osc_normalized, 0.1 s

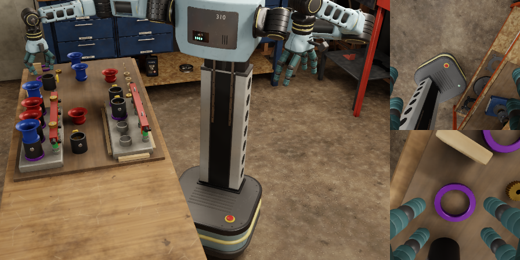R 235 -725 920, 0 0 -100, -91 42 0, 58, tips 18 -37 131, 19 37 131, -19 36 131, -19 -37 131. L 355 352 1133, 0 0 -100, 87 -50 0, 112, tips 19 66 131, 19 -66 131, -19 -66 131, -19 66 131. Base. Camera 1593 489 1702, -79 -30 -54, -35 93 1

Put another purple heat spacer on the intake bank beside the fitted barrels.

[0.003, -0.001, -0.065, 0.000, 0.000, 0.000, -0.03, 0.000, 0.000, 0.000, 0.000, 0.000, 0.000, 0.000, 0.000, 0.000, 0.000, 0.000, 0.000, 0.000, 0.000, 0.000, 0.000, 0.000, 0.000, -1.00, 0.000, 0.000, 0.000, 0.000, 0.000, 0.000, 0.000, 0.000, 0.000, 0.000, 0.000, 0.000, 0.000, 0.000, 0.000]
